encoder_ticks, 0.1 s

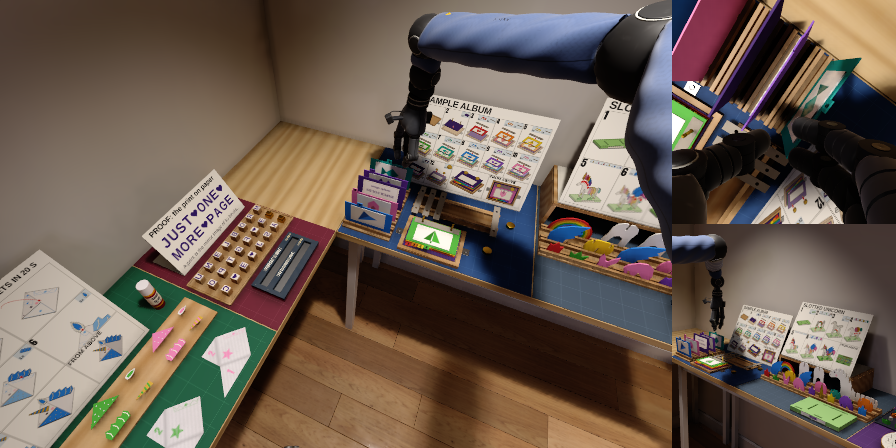R joints 95 18 -111 61 -72 14 123, 984 -138 952, 2 4 -100, 98 20 3, 17, tips 0 -24 177, 15 16 178, -15 15 178. Torso joints 771. Base. Camera 137 2 1584, 65 6 -75, 9 -100 0
3130,2250,782,2738,1225,2212,3445,17,0,-24,177,15,16,178,-15,15,178,771,0,0,2048

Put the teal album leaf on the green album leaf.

3116,2186,773,2636,1203,2228,3606,10,0,-22,176,15,12,177,-15,11,177,771,0,0,2048
